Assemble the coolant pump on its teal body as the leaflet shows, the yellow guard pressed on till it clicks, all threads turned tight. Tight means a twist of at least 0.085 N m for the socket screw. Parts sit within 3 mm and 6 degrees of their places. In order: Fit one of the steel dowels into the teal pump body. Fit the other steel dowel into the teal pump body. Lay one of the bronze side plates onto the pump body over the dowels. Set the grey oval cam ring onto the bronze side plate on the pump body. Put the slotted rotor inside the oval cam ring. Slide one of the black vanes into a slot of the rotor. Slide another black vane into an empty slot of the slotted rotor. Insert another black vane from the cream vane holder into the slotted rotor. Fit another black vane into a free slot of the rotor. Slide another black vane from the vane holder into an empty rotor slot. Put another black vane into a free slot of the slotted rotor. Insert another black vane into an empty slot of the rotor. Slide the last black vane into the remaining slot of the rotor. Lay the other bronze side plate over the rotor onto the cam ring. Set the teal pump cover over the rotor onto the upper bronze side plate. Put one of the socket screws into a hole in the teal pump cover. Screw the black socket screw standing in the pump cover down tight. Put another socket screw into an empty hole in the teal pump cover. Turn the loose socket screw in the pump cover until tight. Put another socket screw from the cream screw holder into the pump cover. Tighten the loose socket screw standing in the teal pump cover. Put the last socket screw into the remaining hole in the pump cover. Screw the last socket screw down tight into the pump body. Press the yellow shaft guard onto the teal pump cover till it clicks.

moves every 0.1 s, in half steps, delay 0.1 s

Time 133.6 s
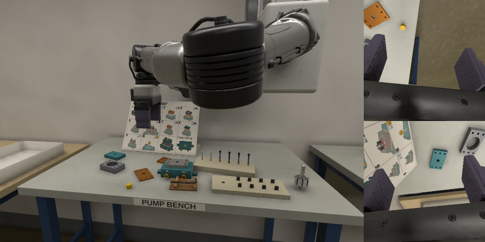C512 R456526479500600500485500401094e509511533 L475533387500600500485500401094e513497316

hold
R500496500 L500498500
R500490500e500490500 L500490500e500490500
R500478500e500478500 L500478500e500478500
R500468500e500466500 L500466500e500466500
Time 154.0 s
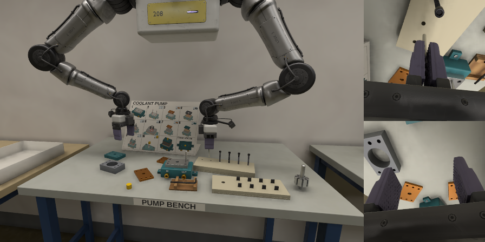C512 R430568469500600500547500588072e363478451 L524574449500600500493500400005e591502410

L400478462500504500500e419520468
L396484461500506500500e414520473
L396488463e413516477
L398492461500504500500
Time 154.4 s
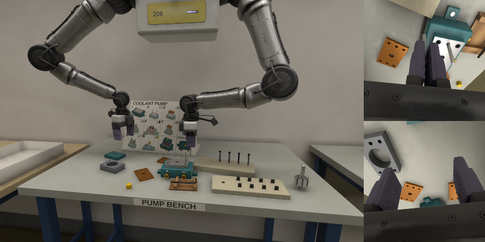C512 R430568469500600500547500588072e363478451 L502570441500600500490500401005e573506404

L404496463500506500500
L424506472500506500500
L449512482500504502500
L476510490
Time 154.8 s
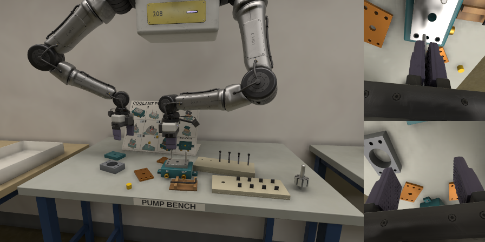C512 R429568469500600500547500588072e363478451 L486571435500600500486500401005e559507402

hold
hold
hold
L500504502
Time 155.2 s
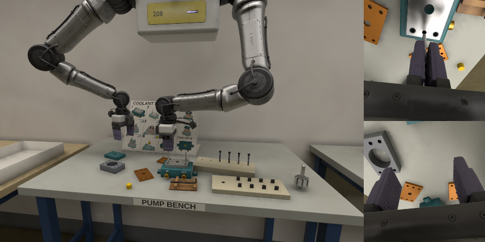C512 R430568469500600500547500588072e363478451 L485571434499600500486500401005e558507402

L500510500500500498500
L502514500
L500516500
L500518500
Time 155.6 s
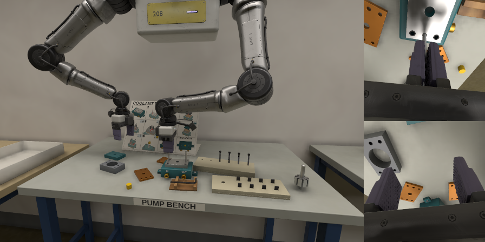C512 R430568469500600500547500588072e363478451 L485574434500600500486500401005e557508403

L500518500
L500512500
hold
hold
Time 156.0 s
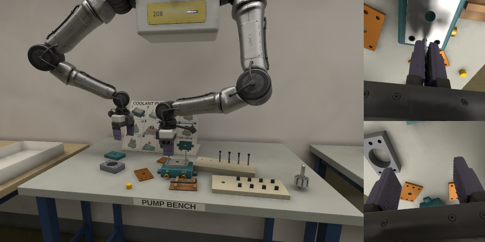C512 R430568469500600500547500588072e363478451 L485577434500600500486500401005e557508404

L500502500500500500513
hold
hold
hold
hold
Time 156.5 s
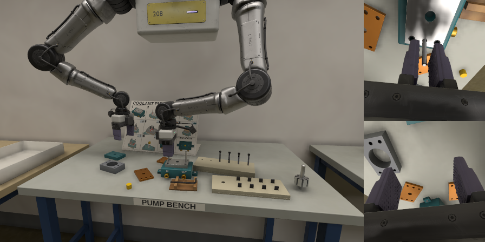C512 R430568469500600500547500588072e363478451 L485577434500600500486500401018e557508404

hold
hold
hold
hold
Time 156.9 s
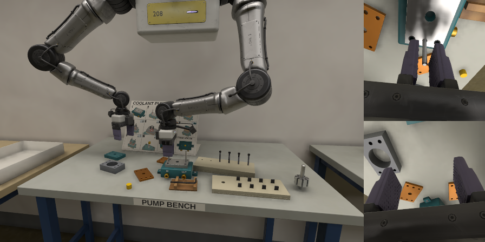C512 R430568469500600500547500588072e363478451 L485577434500600500486500401018e557508404

R525500498 L500488500
R553502494 L500474500
R580516490 L502466499
R593534487e573574480 L507464497500502500510e506492483
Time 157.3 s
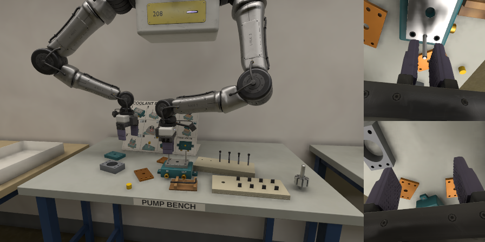C512 R439569468500600500547500588072e369485450 L485572434500600500486500401018e558508403

R601542489e585576479 L535464492500504500500e533486475
R602544487e590570484 L570470482500504500500e565480470
R601546489e591564489 L596484476500506500500
R600548487e593556491 L605494474500506500500
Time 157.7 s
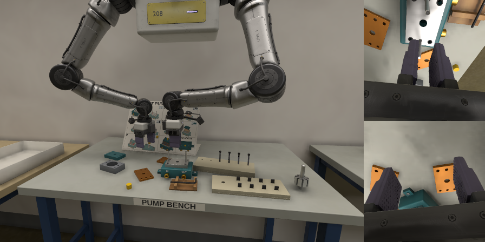C512 R461579465500600500547500588072e388500446 L497566431500600500482500402027e570504396

R595548488e594548496 L609500473500506500500
R589548490e589540497 L609502473500508500500
R565544493 L610502471500508500500
R540536495 L608502470500506500500
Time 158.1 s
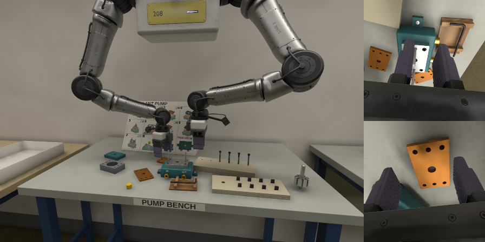C512 R479590463500600500547500588072e407509446 L521566425500600500477500403028e592494393

R517522498 L607502472500506498500
R506508499 L607502472500506498500
L607502472500506500500e583432503
L609502473500506500500e577428506
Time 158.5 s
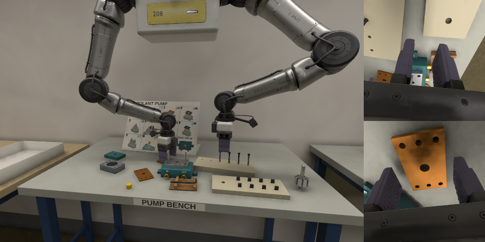C512 R482592463500600500547500588072e410510446 L544566418500600500473500404028e611480393

L610502471500506500500e573428513
L609502473500506500500e568430518
L607502472500506500500
L607502472500506500500e558436534
